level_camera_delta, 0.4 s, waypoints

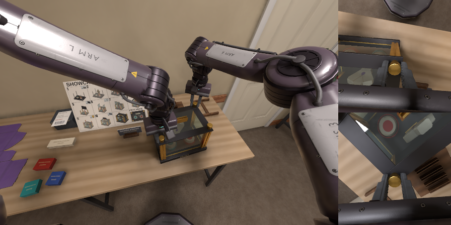R 135 440 489, 0 100 0, -95 0 32, 23. L -31 441 280, 0 100 0, -96 0 -30, 23. Base. Head 3 46. Camera 642, 0 72 70, 100 0 0

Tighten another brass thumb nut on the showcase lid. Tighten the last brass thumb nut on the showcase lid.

R500500500500500500492 L500500500500515500493 B500499500 E501500
